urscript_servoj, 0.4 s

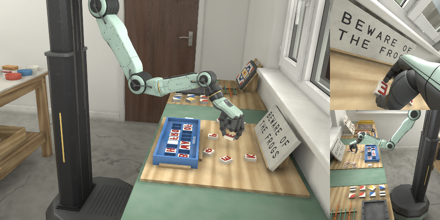R joints 19 26 82 -8 -70 11, 718 -234 69, 2 -3 -100, 86 -50 4, 23, tips 20 27 148, 20 85 150, 8 53 81, -13 49 72. Torso joints 639. Base. Camera 599 -1521 614, -13 93 -33, 99 15 3
servoj([0.3383, 0.4502, 1.4367, -0.1397, -1.2177, 0.1889])
rq_move(204)
set_thumb([0.020, 0.027, 0.148])
set_index([0.020, 0.085, 0.150])
set_middle([0.008, 0.053, 0.081])
set_ring([-0.013, 0.049, 0.072])
set_torso([0.639])
set_base([0.000, 0.000, 0.0000])

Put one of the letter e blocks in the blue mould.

servoj([0.5880, 0.3339, 1.6730, 0.1708, -1.3172, -0.3231])
rq_move(236)
set_thumb([0.021, 0.036, 0.147])
set_index([0.021, 0.076, 0.148])
set_middle([0.008, 0.053, 0.077])
set_ring([-0.013, 0.050, 0.068])
set_base([0.000, 0.000, -0.0004])
